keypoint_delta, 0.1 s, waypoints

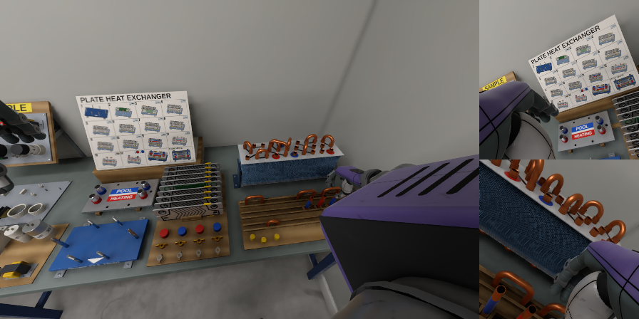R 333 482 345, -1 100 7, -12 -7 99, 28, tips 15 25 125, 24 68 125, 7 68 125, -10 40 66. L -321 164 179, 0 100 0, 45 0 -89, 96, tips 15 12 123, 21 -106 124, 4 -106 125, -13 -107 122. Base. Head -27 44. Camera 608, 0 70 72, 100 0 0

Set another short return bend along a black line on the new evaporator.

R506556467505496477503504487t500500500i500501500r500500500 L500500500500500499500500499 B500500500 E499500
